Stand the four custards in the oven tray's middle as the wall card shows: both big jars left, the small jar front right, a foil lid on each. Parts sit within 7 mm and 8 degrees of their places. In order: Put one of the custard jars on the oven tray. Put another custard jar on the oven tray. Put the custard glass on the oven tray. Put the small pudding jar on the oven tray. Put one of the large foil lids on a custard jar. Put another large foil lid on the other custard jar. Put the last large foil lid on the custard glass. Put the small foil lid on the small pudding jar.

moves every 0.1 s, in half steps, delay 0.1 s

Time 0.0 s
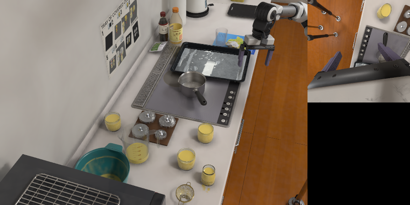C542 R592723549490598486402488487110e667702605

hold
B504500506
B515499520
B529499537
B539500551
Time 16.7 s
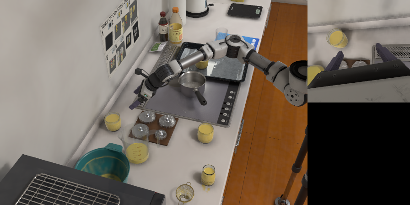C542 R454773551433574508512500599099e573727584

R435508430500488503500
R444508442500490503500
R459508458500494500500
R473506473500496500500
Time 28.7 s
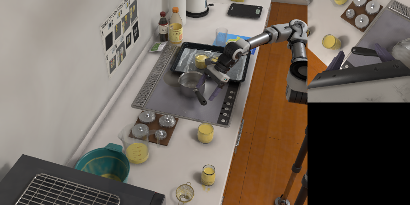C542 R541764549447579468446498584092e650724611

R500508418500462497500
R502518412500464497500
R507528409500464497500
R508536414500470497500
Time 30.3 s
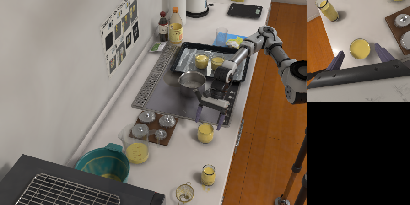C542 R541780513469580449415500552092e619731611

R494538491
R496528495
R498514499
hold
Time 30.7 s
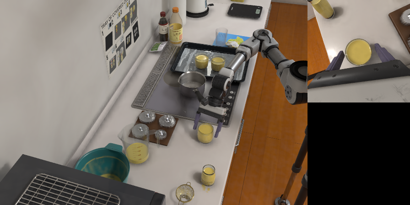C542 R540787511469580449415500552092e616733610

hold
R500500500501500498460
R500500500501500498460
R501500498500500500460
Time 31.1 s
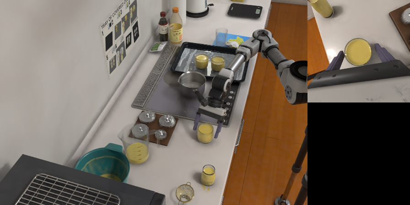C542 R540787512469581449415500552092e616733610

hold
R500500500500500500460
R500500500500500500460
R500500500500500500490
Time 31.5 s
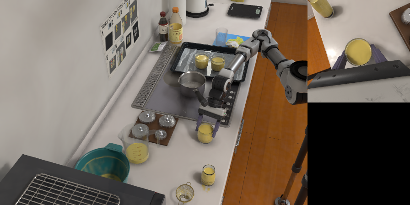C542 R540787511469580449415500552067e616733610

R500500500500500500490
R500500500500500500490
hold
hold
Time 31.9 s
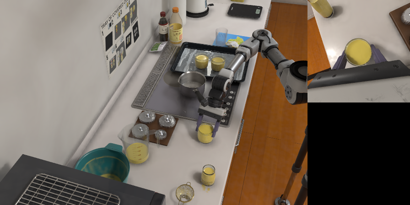C542 R540787511469580449415500552067e616733610

hold
hold
R499480504
R500458510500502500500
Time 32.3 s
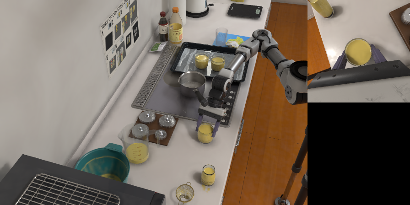C542 R540787511469581449415501552067e617732610

R500436520500506500500
R502420531500508500500
R501410546500512500500
R502410558500516500500
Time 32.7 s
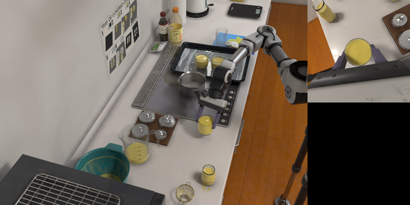C542 R540772517467581451417501556067e624725611

R504422572500522500500
R505436585500528500500
R505460592499532502500
R503482594500536500500
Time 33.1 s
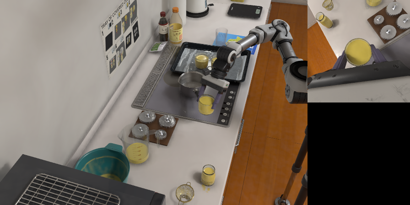C542 R541756533459581457429501570067e641721611

R503494591500538500500
R505496585502538501500
R504498582502536501500
R506498581500536500500
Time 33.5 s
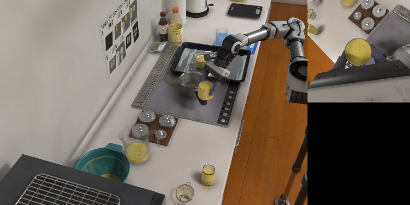C542 R542755553448580471451500587067e655719609

R505498578500538500500
R506500576500538500500
R506500574500536500500
R506498574500536500500
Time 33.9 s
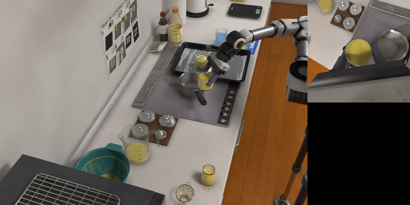C542 R544755570442580486477501597067e664715606

R506498574502538501500
R507498572502538501500
R507500572500536500500
R507500572500536500500
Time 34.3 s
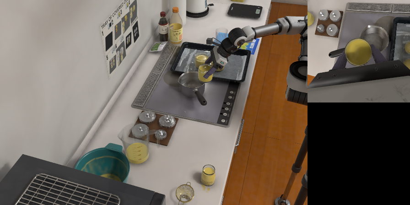C542 R545755586440580503505500600067e669711603

R509502573500538500500
R510502571500538500500e502506501
R510504571500536500500e496514505
R509506573502536501500e496498499
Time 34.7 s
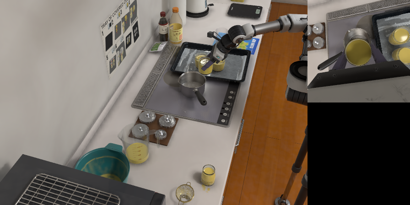C542 R547756602444581519533501595067e670710602

R509504573503536500500
R509504573500538500500
R510504574500538500500e489518512
R511504577502536501500e487528515
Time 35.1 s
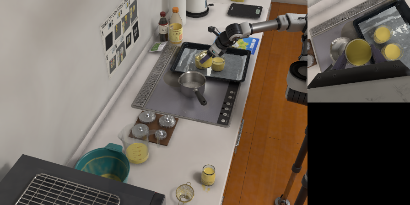C542 R549758618451581534558500582067e668710603

R512506578502536501500e483512510
R513506581501536498500
R513504584500538500500
R512506588500538500500
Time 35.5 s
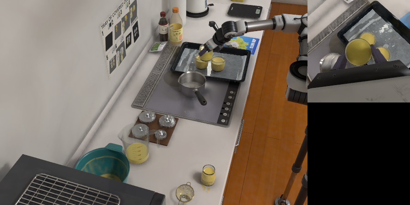C542 R552760636463581546578500563067e664711605

R515508595502536501500
R515508598502534501500
R515506592501530498500
R511504580501524498500
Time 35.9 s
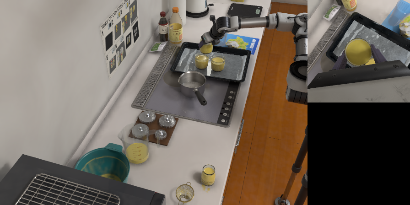C542 R555762657476581554592500540067e657713607

R508504560502518501500
R505502541502512501500
R501498518
hold
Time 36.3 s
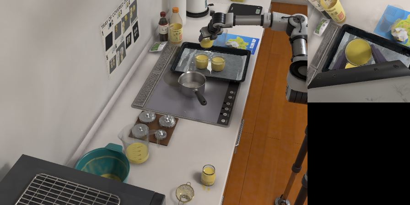C542 R557763669483580557596500528067e653714608

hold
hold
hold
R500498500
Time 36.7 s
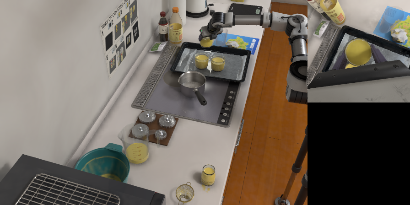C542 R557763669483580557596500528067e653714608

hold
hold
hold
hold
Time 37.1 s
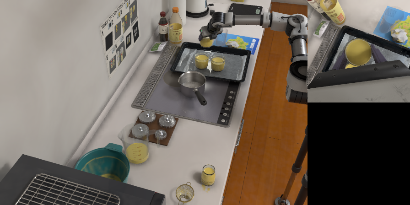C542 R557763669483580557596500529067e653714608

R499518504
R497540508
R497558508
R496564505498500499500
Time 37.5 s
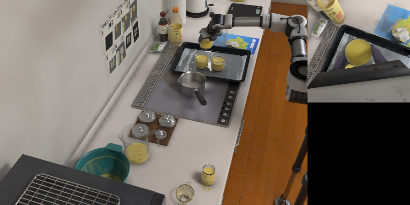C542 R556769670483580557596500529067e653718610

R499560502
R500548500
R501534498
R500524497
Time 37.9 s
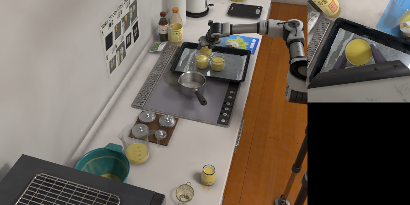C542 R556781671484581557596500528067e652724611

R500518497
R500516500500500500514
R500510500
hold
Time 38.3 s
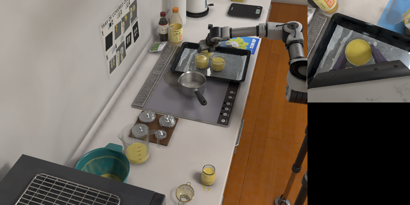C542 R556785670484581557596500528067e652725611

hold
R502500501
hold
hold
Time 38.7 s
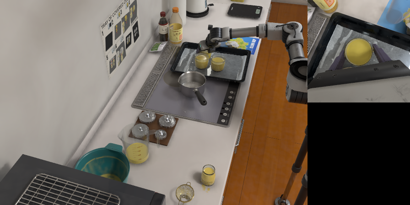C542 R556785670484581557596500528081e652725611

hold
hold
hold
hold
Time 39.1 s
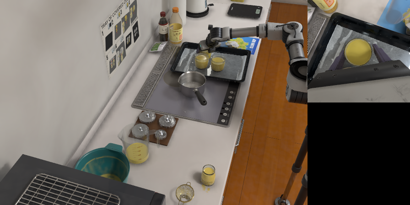C542 R556785670484581557596500528081e652725611

hold
hold
hold
hold
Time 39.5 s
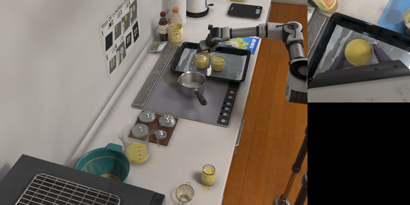C542 R556785670484581557596500528081e652725611

hold
R500478500
R498454499
R496430492500498500500
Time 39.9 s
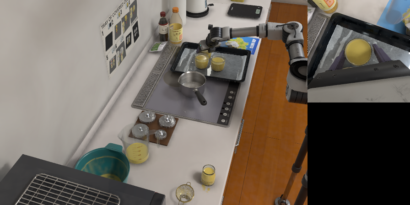C542 R556782670483581557596500528081e652723611

R491420481500496500497
R475432452500492500500
R460458422500488500500
R452480406500484500500
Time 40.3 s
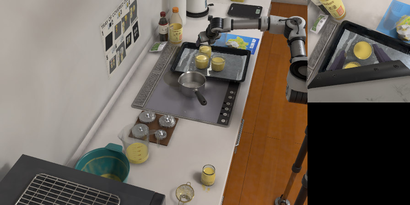C542 R552767663481581556594500533078e651715609

R453494401500482500500
R454498400500480500500e482484497
R455500398500478500500
R458500398499476502500
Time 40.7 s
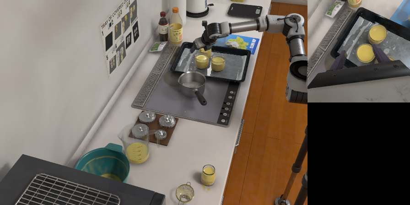C542 R542766641473580553589500546078e648712609

R461498397499474502500
R463498394500472500500
R464498392500470500500
R469500393498470499500
